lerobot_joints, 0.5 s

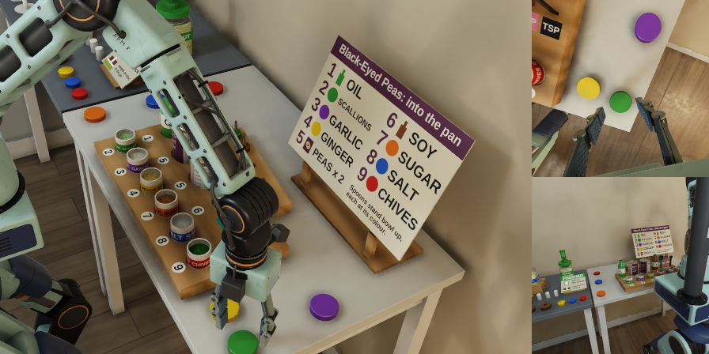R joints 33 41 -24 101 23 42 -104, 347 -391 61, 1 0 -100, 57 -82 0, 68. Torso joints 352. Base. Camera 21 -940 951, 41 64 -65, 86 -50 5
{"j1.pos": 33.2, "j2.pos": 41.0, "j3.pos": -23.7, "j4.pos": 101.4, "j5.pos": 23.3, "j6.pos": 42.3, "j7.pos": -104.1, "grip.pos": 50, "t1.pos": 352.3, "forward.pos": 0.0, "left.pos": 0.0, "turn_left.pos": 0.0}

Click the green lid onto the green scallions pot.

{"j1.pos": 34.8, "j2.pos": 44.9, "j3.pos": -21.5, "j4.pos": 100.9, "j5.pos": 24.8, "j6.pos": 38.7, "j7.pos": -105.1, "grip.pos": 29, "t1.pos": 352.3, "forward.pos": -0.1, "left.pos": 0.0, "turn_left.pos": 0.0}
